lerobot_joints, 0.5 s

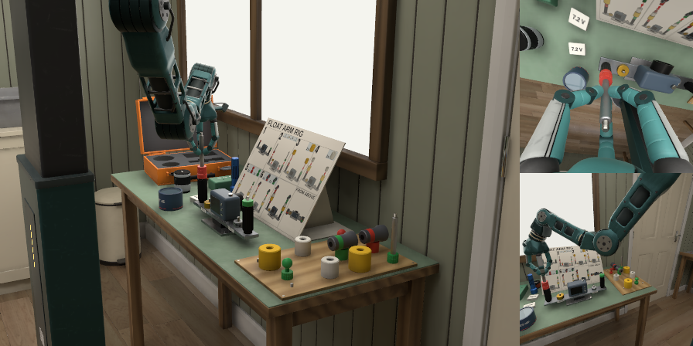R joints -50 30 86 15 -79 159, 387 413 190, -1 -1 -100, -29 -96 1, 8, tips 0 -14 151, 10 6 152, -10 6 151. Torso joints 731. Base. Camera -346 -1297 635, 46 85 -27, 88 -48 0
{"j1.pos": -50.1, "j2.pos": 29.7, "j3.pos": 86.2, "j4.pos": 15.1, "j5.pos": -79.2, "j6.pos": 159.0, "grip.pos": 5, "thumb_x.pos": 0.0, "thumb_y.pos": -13.8, "thumb_z.pos": 151.4, "index_x.pos": 10.1, "index_y.pos": 5.8, "index_z.pos": 151.5, "middle_x.pos": -10.1, "middle_y.pos": 5.8, "middle_z.pos": 151.3, "t1.pos": 731.2, "forward.pos": 0.0, "left.pos": 0.0, "turn_left.pos": 0.0}

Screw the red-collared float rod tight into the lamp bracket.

{"j1.pos": -47.3, "j2.pos": 33.0, "j3.pos": 80.5, "j4.pos": 30.1, "j5.pos": -87.0, "j6.pos": 133.8, "grip.pos": 9, "thumb_x.pos": 0.0, "thumb_y.pos": -16.1, "thumb_z.pos": 151.4, "index_x.pos": 12.2, "index_y.pos": 7.5, "index_z.pos": 152.1, "middle_x.pos": -11.4, "middle_y.pos": 7.0, "middle_z.pos": 151.5, "t1.pos": 731.3, "forward.pos": 0.0, "left.pos": 0.0, "turn_left.pos": 0.0}
